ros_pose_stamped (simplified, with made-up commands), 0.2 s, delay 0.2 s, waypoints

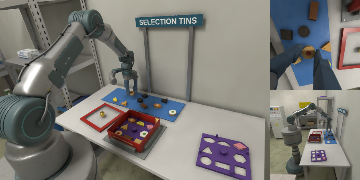R 682 -1 68, -7 5 -100, -77 63 8, 39. Base. Camera -177 -444 611, 80 37 -48, 36 -93 -11
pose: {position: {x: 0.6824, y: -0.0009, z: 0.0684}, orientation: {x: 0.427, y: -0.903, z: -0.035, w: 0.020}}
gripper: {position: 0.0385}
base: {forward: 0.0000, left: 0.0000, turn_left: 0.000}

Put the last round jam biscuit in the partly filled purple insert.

pose: {position: {x: 0.6259, y: -0.0765, z: 0.0984}, orientation: {x: 0.376, y: -0.926, z: -0.035, w: 0.016}}
gripper: {position: 0.0359}
base: {forward: -0.0006, left: 0.0011, turn_left: 0.000}
